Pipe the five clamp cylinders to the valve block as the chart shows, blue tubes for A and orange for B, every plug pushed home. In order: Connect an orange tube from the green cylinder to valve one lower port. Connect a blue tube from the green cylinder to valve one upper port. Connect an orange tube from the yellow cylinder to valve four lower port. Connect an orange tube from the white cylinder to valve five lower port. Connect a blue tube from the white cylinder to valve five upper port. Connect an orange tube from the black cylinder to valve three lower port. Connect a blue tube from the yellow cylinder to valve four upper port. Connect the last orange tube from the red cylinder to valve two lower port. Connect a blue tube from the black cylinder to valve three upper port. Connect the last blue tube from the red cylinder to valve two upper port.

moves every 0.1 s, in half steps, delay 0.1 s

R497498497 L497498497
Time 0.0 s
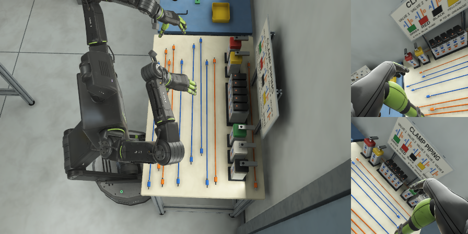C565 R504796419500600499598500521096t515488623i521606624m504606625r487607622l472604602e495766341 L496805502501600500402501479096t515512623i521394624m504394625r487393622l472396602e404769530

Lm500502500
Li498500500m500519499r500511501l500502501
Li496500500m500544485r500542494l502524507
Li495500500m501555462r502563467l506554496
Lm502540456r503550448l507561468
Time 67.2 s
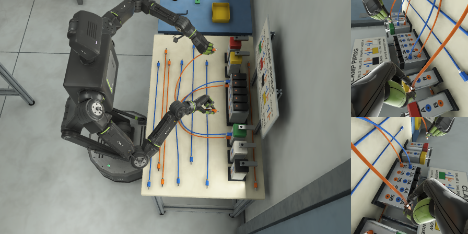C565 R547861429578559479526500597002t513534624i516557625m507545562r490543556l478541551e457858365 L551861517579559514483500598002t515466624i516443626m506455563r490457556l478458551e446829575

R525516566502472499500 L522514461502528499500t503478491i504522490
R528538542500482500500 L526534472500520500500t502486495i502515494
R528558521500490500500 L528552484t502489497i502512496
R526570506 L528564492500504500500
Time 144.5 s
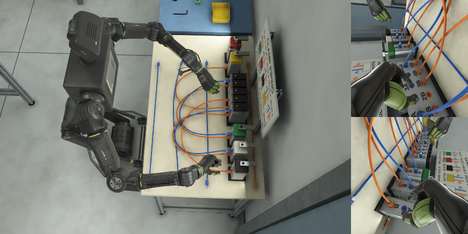C565 R548867354574565481525501597014t515526624i515568625m506543572r490541564l478540558e434840331 L552867466574566514481501598015t515474624i515433626m507456572r490459564l479461559e468849542

R480488501502536499500l501500501 L483488551502462499500m500500502
R486498499502536499500 L490498550502464499500
R490502498500536497500 L492506552502464499500
R493504498500538497500l500499500 L493506553502464499500
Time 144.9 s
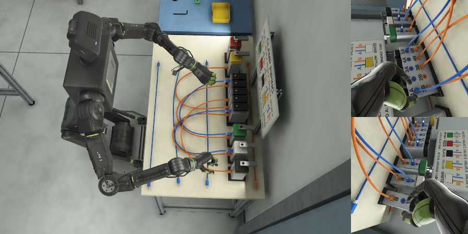C565 R544865353567564464547500588014t515526624i515567625m506544574r490541566l479540559e430839330 L549865477569565531458500591014t515474624i515433626m507456574r490459565l479461559e465852543

R493504495500538497500 L495506552502464499500
R493502495499538498500 L495504552502464499500
R493502495499538498500 L496504554502464496500
R493504495499538498500 L496506554502464496500
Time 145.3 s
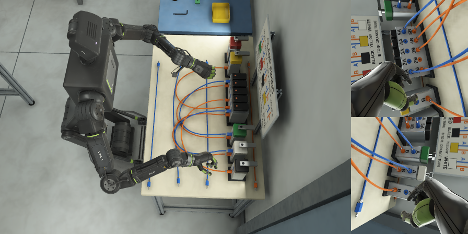C565 R543866351555564446570499571014t515526624i515567625m506544574r490541566l478539559e430847335 L548866489559564549435501576014t515474624i515433626m507456574r490459565l479461559e462855542

R493504492499538498500 L495506552502464499500
R495504494499538498500 L495504552502464499500
R495504494499538498500 L496504554502464499500
R495504494499538498500 L497506555502464499500
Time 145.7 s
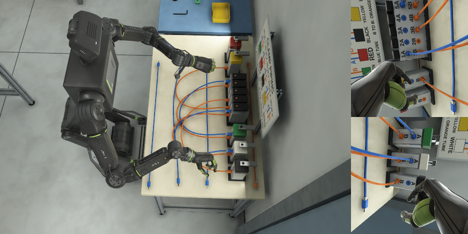C565 R541868349539563433587498548014t515526624i515567625m506544574r490541566l478539559e434856343 L547868501544563564417501556014t515474624i515433626m507456574r490459565l479461559e461858541

R495504494499538498500 L496504554502464499500
R495506494499538498500 L496506554502464499500
R496514493497536500500 L498512549503466497500
R496526493497536500500 L498524544503466497500
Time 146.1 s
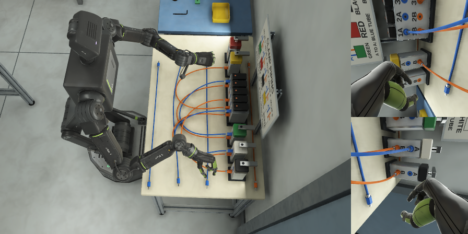C565 R539869346518563424598497521014t515526624i515567625m506544574r490541566l478539559e440861352 L546869513526563574405502532014t515474624i515433626m507456574r490459565l479461559e461859539

R497546497499532498500 L498546528500470497500
R497564500499526498500 L500562516500474497500
R498560501500520500500 L500558506502482499500
R498542501500512500500 L498540501500488500500
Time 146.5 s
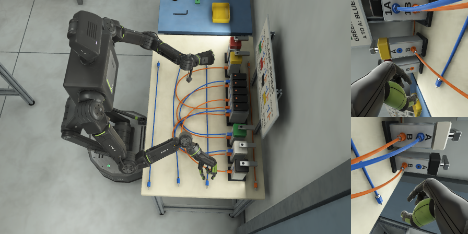C565 R538881345498562421600497496014t515526624i515567625m506544574r490541566l478539559e444866362 L545881520507562578400503507014t515474624i515433626m507456574r490459565l479461559e460862533

R498518501 L497518500
R497504500
L498498501
hold
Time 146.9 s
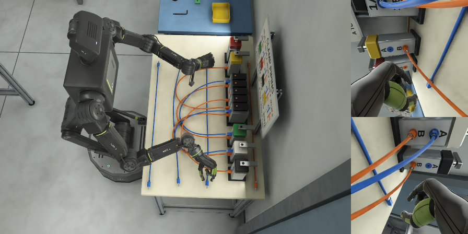C565 R538885345496562421600497492014t515526624i515567625m506544574r490541566l478539559e444866364 L545885520505562579400503504014t515474624i515433626m507456574r490459565l479461559e460863532

L498500501
R500504500 L500508500502500499500
R501510502 L501520502e503500497
R501512502499498498500 L503526500e503500497
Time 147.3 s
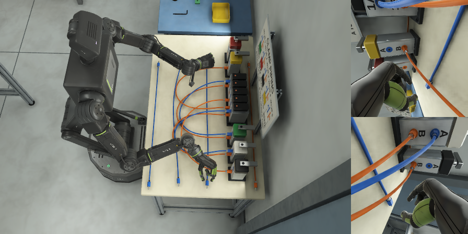C565 R539886345496562421600497492014t515526624i515567625m506544574r490541566l478539559e444867364 L545887520505561579400503504014t515474624i515433626m507456574r490459565l479461559e460863531

R500510500 L504522502
R500506500500498500500 L500512500
hold
hold
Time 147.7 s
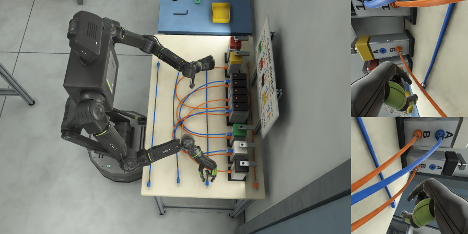C565 R539888345497562421600497494014t515526624i515567625m506544574r490541566l478539559e444867364 L546891520505561579400503504014t515474624i515433626m507456574r490459565l479461559e460864531

hold
R500504513t500505500i500496500 L498502489499498498500t500496500i500504500
R502516527 L498506476499496498500t501492499i501509498m500500499
R502530530i500496500 L499518474t500497500i500503499m499500500
R503538521t500499500i500501500 L498528483t500497499i500504499
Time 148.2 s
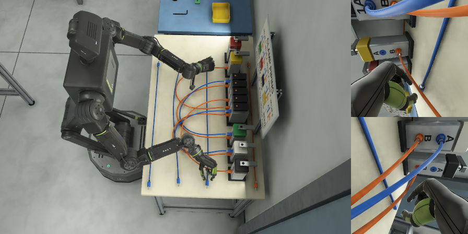C565 R540890348497562421600497494010t515530624i515565625m506544574r490541566l478539559e444868366 L546892517504562579400504502009t515470624i515437625m507456574r490459565l479461559e460864529

R500534513500500497500 L497530490t499500500i500501500
R497524505 L496524495t500502500i500498500
R496514501500500500500 L497514500t500504501i500496501
R496506501 L497506503i499496501
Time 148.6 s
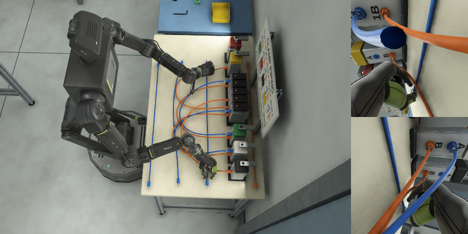C565 R540898351497562421600495493011t515529624i515566625m506544574r490541566l478539559e444869369 L546898514504562579400504502007t515469624i515438625m506456574r490459565l479461559e460865525

R496502498 L498502504i500497501
R495500497t500499500 L498502507i500498500
R495500494 L497502508i500499500
R496500493 L498500510
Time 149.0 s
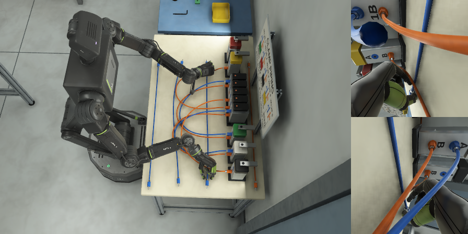C565 R540898350497562421600495493011t515529624i515566625m506544574r490541566l478539559e443869369 L546898515504562579400504502011t514471624i515434626m506456574r490459565l479461559e460865526

hold
Lt501501500
Ri499499500
Li500501500
Rt500504500i500495500 Lt501496500i500505500
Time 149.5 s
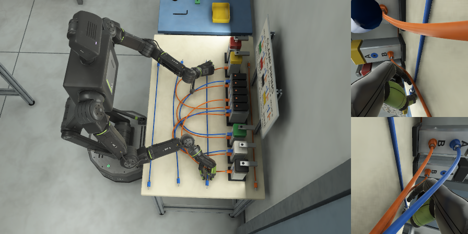C565 R540898350497562421600496493012t515528624i515566625m506544574r490541566l478539559e443869368 L546898516504562579400504502012t514472624i515434626m506456574r490459565l479461559e460865526

R497498497 Li501506500
Rt501505500i501494500 L497498503t501496500i501506500
Rt501504500i501494500 Lt501496500i501506500
Rt501504500i501495500 Lt501496500i501506500
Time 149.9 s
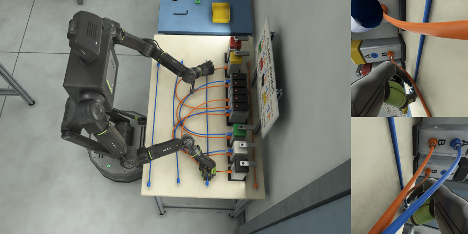C565 R540898349497562421600496493004t515533624i516560626m506544574r490541566l478539559e443869368 L546898516504562579400504502005t515468624i516440626m506456574r490459565l479461559e460865526

Rt500504500i500494500 Lt500496500i500507500
Rt500504500i501494500 Lt500496500i500507499
Rt500501500i500498500 Lt500498500i500503499
R497496500t501507498i502492497m500500499 Lt501495498i502508497m500501499
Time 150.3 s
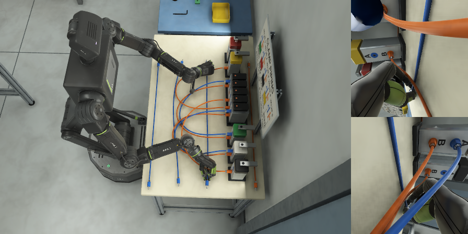C565 R540898349497562421600496493000t515535625i516556627m506544574r490541566l478539559e443869368 L546898516504562579400504502000t515465625i516444626m506456574r490459565l479461559e460865526

R493492501t501512496i502487495m500500497r500500497l501501498e501496492 L494492502t501489497i502513496m501500497r500500498l500499498
R489484502t502516495i503484494 L489486502t502486495i503516494r500500497l501500497
R477476504t501515495m500500497r500500497l501501497 L476478502m500500497l501500497
R460474505m500500497r500500497 L460474503m500500497r500500497l501500497
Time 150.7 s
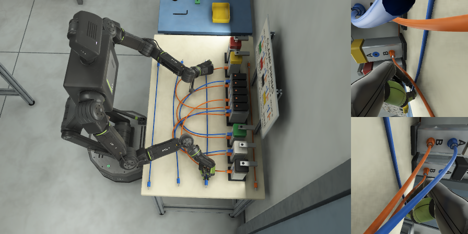C565 R538896349497562421600496493000t515536624i517555626m506544572r490541563l479540557e442869366 L544896516504562579400504502000t515465624i517446626m507456572r490459563l479461557e459866527

R443476507m500500497l500500498 L443478504m500500497r500500497
R428484509500498500500m500500497r500500497l500500498 L429484506m500500497l500500498
R420490508 L421490507m500500497r500500497l500500498e460510537
R417492508m500500497r500501497l500501498 L420494508500500500500
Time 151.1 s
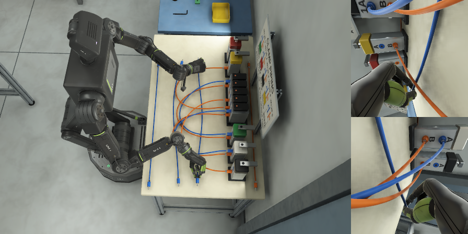C565 R523892351499562421600496495000t515536624i518555626m506544568r490541560l479540554e429872361 L529892517505562579400504502000t515465624i517446626m506456567r490459560l479461554e450868535

R417492508 L417496508m500500497r500499497l500499498
R417494508m500500497r500501497l500501498 L416494509
R416494506498500501500e434494475 L417494508501500502500
R414494508m500501498r500501498l500501498e434490475 L417494508m500499498r499499499l500499499
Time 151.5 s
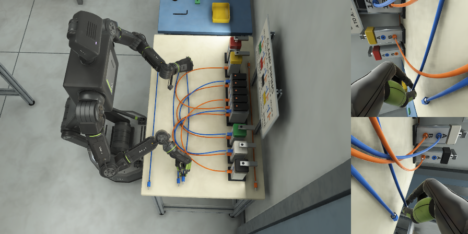C565 R505891353499562421600496495000t515536624i518555626m506544564r490542557l478541552e415872356 L511891519505562578400504503000t515465624i517446626m506456564r490459557l479460552e439870543

R420496508500500500500 L421498507500500500500
R426502506 L426504506e438512511
R436510505500500500500 L437510506e431518499
R449516505 L450514506501500502500e437516494
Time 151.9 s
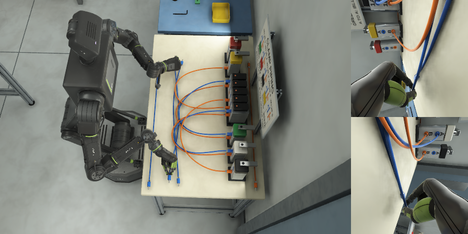C565 R490892355499562421600495496000t515537624i518555626m506545563r490542556l478542551e404870353 L497892520505562578400504503000t515465624i517446626m506455563r490458556l478459551e430871546

R467522505 L467520505e446514489
R483524502 L483524502e459514485
R493520501 L493522501e475508490
R498514501 L500514500e489504496
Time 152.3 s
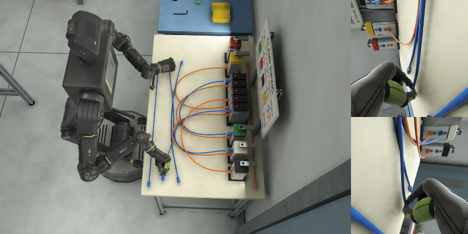C565 R484896355499562421600495496000t515537624i518555626m506545563r490542556l478542551e397868352 L491896521505562579400504503000t515465624i517446626m506455563r490458556l478459551e418874544

L501506502
hold
hold
hold
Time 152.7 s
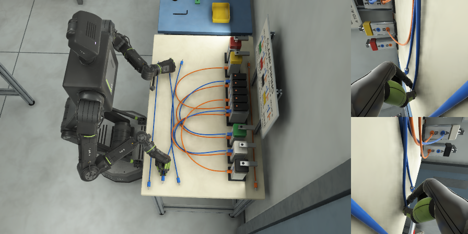C565 R484898355499562421600496496000t515537624i518555626m506545563r490542556l478542551e396868353 L491898521505561579400504503000t515465624i517446626m506455563r490458556l478459551e417875543

hold
R502500499
hold
hold
hold
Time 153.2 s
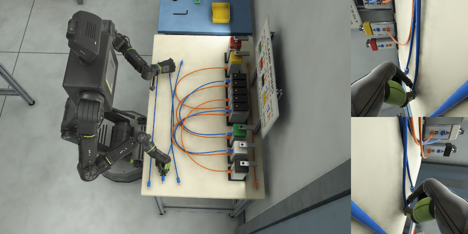C565 R484898355499562421600496496000t515536624i518555626m506545563r490542556l478542551e396868353 L491898521505561579400504503000t515465624i517446626m506455563r490458556l478459551e417875543

Rt501513496i501485495
R500500497t501507498i500493497m500499503r500499502l501499502
Rt500496499i499505499m500500506r500498506l501499503
Rt500491500i498512499m500498508r500498509l500499505 L500500500500500503500
R500498500t500490500i498512499m500499508l500499504 L501496502500500516500
